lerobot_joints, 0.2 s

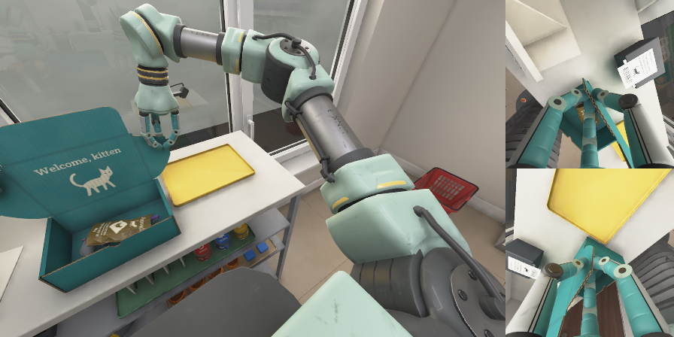R joints 112 23 -97 69 -101 110 13, 582 -107 1009, 1 18 -98, -100 3 -1, 5, tips 0 -11 148, 8 5 148, -9 6 148. L joints 123 32 -114 83 -102 98 14, 589 220 1014, 21 3 -98, 98 -2 21, 3, tips 0 12 147, 7 -4 147, -7 -4 148. Torso joints 243. Base. Camera 95 -49 1288, 61 -45 -65, -59 -81 0
{"right_j1.pos": 111.6, "right_j2.pos": 22.7, "right_j3.pos": -96.8, "right_j4.pos": 69.2, "right_j5.pos": -100.8, "right_j6.pos": 109.7, "right_j7.pos": 13.2, "right_grip.pos": 3, "right_thumb_x.pos": 0.0, "right_thumb_y.pos": -10.7, "right_thumb_z.pos": 147.5, "right_index_x.pos": 8.0, "right_index_y.pos": 5.5, "right_index_z.pos": 148.1, "right_middle_x.pos": -9.2, "right_middle_y.pos": 5.7, "right_middle_z.pos": 147.6, "left_j1.pos": 123.5, "left_j2.pos": 32.3, "left_j3.pos": -113.9, "left_j4.pos": 82.9, "left_j5.pos": -102.1, "left_j6.pos": 98.2, "left_j7.pos": 14.0, "left_grip.pos": 2, "left_thumb_x.pos": 0.0, "left_thumb_y.pos": 12.2, "left_thumb_z.pos": 146.9, "left_index_x.pos": 7.1, "left_index_y.pos": -4.5, "left_index_z.pos": 147.5, "left_middle_x.pos": -6.6, "left_middle_y.pos": -4.5, "left_middle_z.pos": 147.5, "t1.pos": 243.3, "forward.pos": 0.0, "left.pos": 0.0, "turn_left.pos": 0.0}

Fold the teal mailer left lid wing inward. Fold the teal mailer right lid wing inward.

{"right_j1.pos": 111.5, "right_j2.pos": 22.7, "right_j3.pos": -96.8, "right_j4.pos": 69.2, "right_j5.pos": -100.8, "right_j6.pos": 109.7, "right_j7.pos": 13.2, "right_grip.pos": 0, "right_thumb_x.pos": 0.0, "right_thumb_y.pos": -0.7, "right_thumb_z.pos": 142.5, "right_index_x.pos": -4.0, "right_index_y.pos": -2.5, "right_index_z.pos": 140.1, "right_middle_x.pos": 0.8, "right_middle_y.pos": -1.3, "right_middle_z.pos": 140.6, "left_j1.pos": 123.4, "left_j2.pos": 32.3, "left_j3.pos": -113.9, "left_j4.pos": 82.9, "left_j5.pos": -102.1, "left_j6.pos": 98.2, "left_j7.pos": 14.0, "left_grip.pos": 4, "left_thumb_x.pos": 0.0, "left_thumb_y.pos": -8.8, "left_thumb_z.pos": 134.9, "left_index_x.pos": -15.9, "left_index_y.pos": 9.5, "left_index_z.pos": 128.5, "left_middle_x.pos": 16.4, "left_middle_y.pos": 9.5, "left_middle_z.pos": 128.5, "t1.pos": 243.2, "forward.pos": -0.1, "left.pos": -0.1, "turn_left.pos": 0.0}
